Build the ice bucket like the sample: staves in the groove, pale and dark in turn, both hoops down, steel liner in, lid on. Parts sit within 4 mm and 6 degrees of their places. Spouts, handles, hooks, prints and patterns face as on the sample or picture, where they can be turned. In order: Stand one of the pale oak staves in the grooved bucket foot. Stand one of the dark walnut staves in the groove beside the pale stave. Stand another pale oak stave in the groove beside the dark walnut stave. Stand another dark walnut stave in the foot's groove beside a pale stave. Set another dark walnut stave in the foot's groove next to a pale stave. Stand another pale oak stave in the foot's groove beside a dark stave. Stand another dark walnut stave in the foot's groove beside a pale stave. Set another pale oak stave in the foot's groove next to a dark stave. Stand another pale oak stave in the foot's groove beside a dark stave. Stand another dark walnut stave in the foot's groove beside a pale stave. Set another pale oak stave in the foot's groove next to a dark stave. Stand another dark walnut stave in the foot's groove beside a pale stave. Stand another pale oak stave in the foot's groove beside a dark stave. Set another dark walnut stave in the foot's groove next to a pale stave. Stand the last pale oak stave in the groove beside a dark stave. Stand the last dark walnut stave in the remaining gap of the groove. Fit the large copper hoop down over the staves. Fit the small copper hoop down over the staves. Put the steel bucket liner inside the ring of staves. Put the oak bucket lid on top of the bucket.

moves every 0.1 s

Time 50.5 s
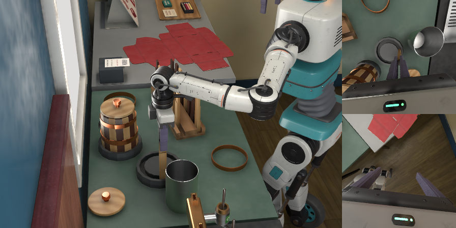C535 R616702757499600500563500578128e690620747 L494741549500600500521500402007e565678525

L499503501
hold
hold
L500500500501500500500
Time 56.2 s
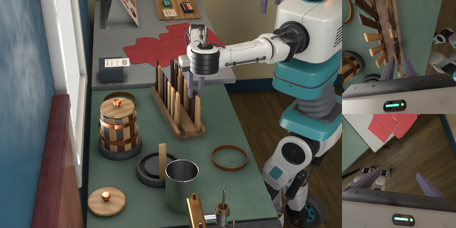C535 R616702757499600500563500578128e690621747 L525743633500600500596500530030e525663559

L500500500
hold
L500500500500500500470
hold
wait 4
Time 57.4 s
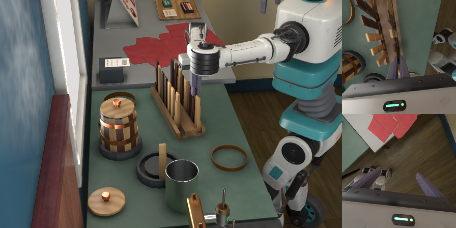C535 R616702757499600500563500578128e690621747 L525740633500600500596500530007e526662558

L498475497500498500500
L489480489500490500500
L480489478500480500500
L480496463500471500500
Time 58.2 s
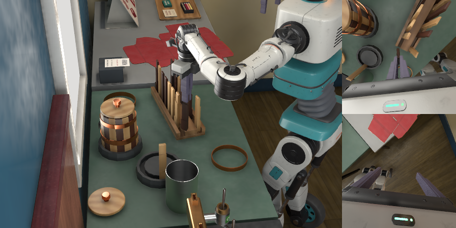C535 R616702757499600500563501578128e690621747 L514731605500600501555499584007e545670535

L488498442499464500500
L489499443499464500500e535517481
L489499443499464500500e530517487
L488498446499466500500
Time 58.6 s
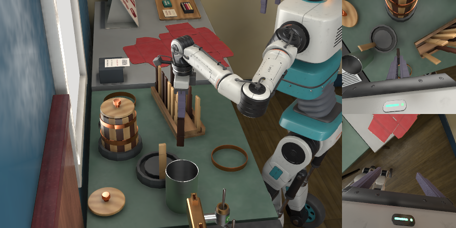C535 R616702757499600500563500578128e690621747 L509730579500600501502499600007e561678526

L489498449499469500500e521501492
L489500458499473500500
L489502467499478500500
L489504474499482501500
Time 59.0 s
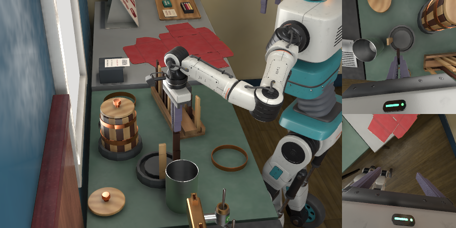C535 R616702757499600500563500578128e690620747 L504730560501600501461500592007e568678524

L490505478499485501500
L492504483500489500500
L495502489500493500500
L497501495500496500500
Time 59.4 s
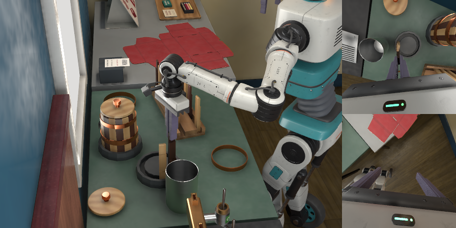C535 R616702757499600500563500578128e690620747 L501732552500600501445500583007e568678523

hold
hold
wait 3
L500500501
hold
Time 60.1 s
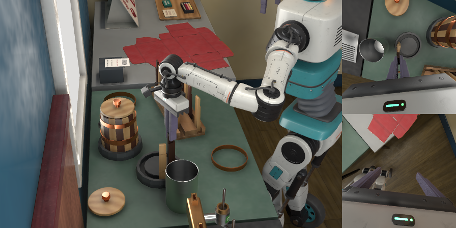C535 R616702757499600500563500578128e690620747 L500732552500600501444500583007e568678523

hold
hold
L497507498
L495513496500499500500
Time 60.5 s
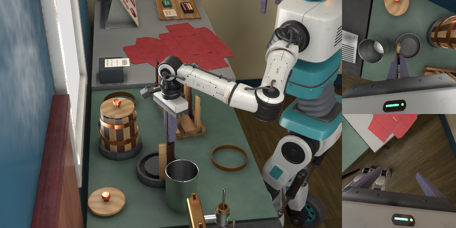C535 R616702757499600500563500578128e690620747 L499734552500600501444500583007e568678523

L496513497
L499510499
L500510500
L500511500e502505500
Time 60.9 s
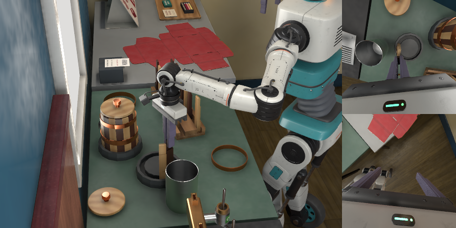C535 R616702757499600500563500578128e690620747 L499739551500600500443500582007e568678523

L500509500e501503500
L500507500e503501499
hold
L500501500
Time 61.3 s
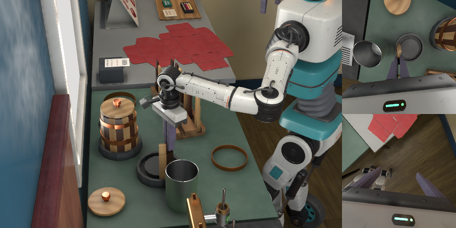C535 R616702757499600500563500578128e690620747 L499742551500600501443500582007e568679523

hold
hold
L500500500500500500523
hold
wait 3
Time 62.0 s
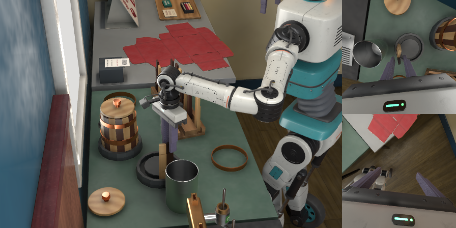C535 R616702757499600500563500578128e690620747 L499742551500600501443500582030e568679523

hold
L500499500
L500494500
L500487501
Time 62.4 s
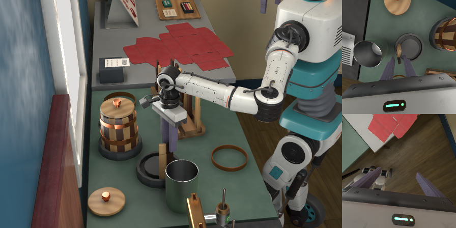C535 R616702757499600500563500578128e690620747 L499741551500600501443500582030e568679523

L501477505500503500500
L501472512500509500500
L503480529500520500500
L505492545500531500500e483496506
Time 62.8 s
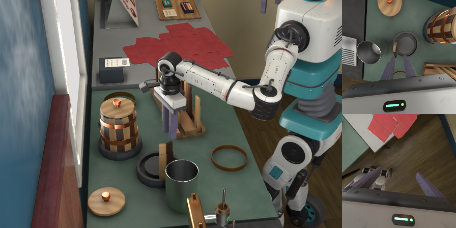C535 R616702757499600500563500578128e690620747 L500731558500600501457499590030e565677524

L505498554499538500500e477496509
L506500557500541500500
L506500558501541500500
L506500558501541500500
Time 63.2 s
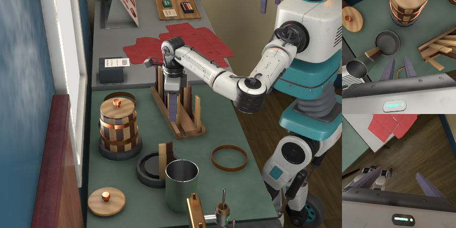C535 R616702757499600500563500578128e690620747 L502730583500600500516500599030e554673529

L506500559500541500500
L506500559500541500500
L507500558500541500500
L506501556501539500500
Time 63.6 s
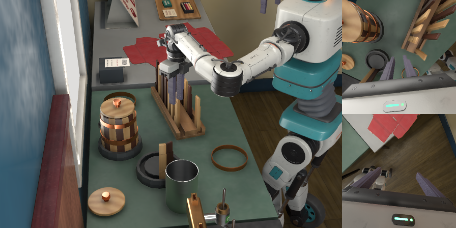C535 R616702757499600500563500578128e690620747 L506730608500600499572501569030e538667541

L505505551501535500500e472486533
L504511542501529500500
L502519526501519500500
L501526512501509500500
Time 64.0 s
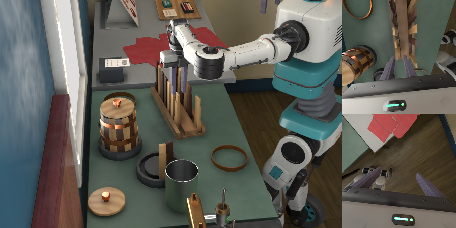C535 R616702757499600500563500578128e690620747 L508735627500600499595500532030e528663554

L500522504
L500515501
L500508500500500500500
hold
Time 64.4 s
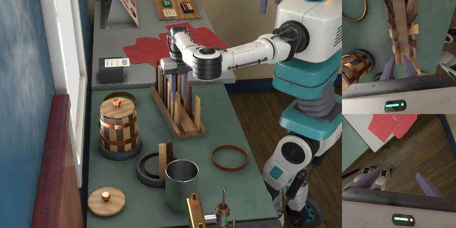C535 R616702757499600500563500578128e690620747 L508743628500600500596500530030e527665556

hold
hold
hold
L500499500500500500470
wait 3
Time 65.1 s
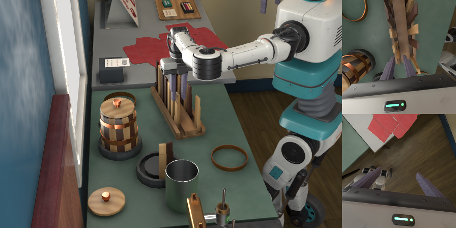C535 R616702757499600500563500578128e690620747 L508743628500600500596500530030e527665556

hold
hold
hold
L500495500
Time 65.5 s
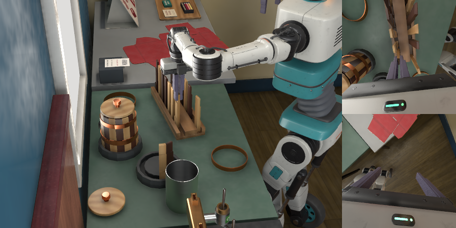C535 R616702757499600500563500578128e690620747 L508743628500600500596500530007e527665556

L500488500
L500479500
L500475497500497500500
L499480486500487500500
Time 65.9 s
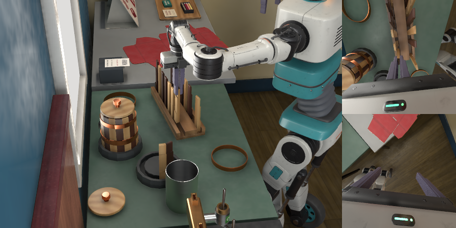C535 R616702757499600500563500578128e690620747 L508734627500600500595500531007e528664555

L499488473500476500500
L498494463500467500500
L498498457500461500500
L498499455500459500500
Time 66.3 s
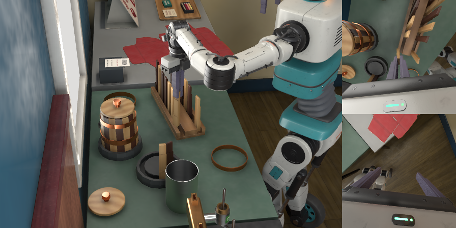C535 R616702757499600500563500578128e690620747 L507731612499600501570500571007e537667543

L498499455500459499500
L498499454499458499500
L497499454499458500500e530514480
L498499454500458500500
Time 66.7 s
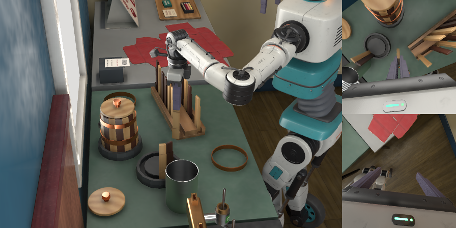C535 R616702757499600500563501578128e690620747 L506731594500600500521500598007e550672532

L498499455500459500500
L498499456499459500500
L498499458499461500500e522510491
L498501463500466500500
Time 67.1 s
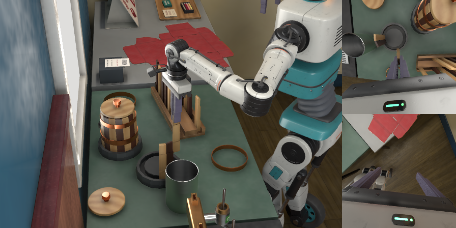C535 R616702757499600500563501578128e690620747 L505730572500600500452500588007e562677525

L498502469500472500500
L499503474499476500500
L499504477499478500500
L499503483500484500500
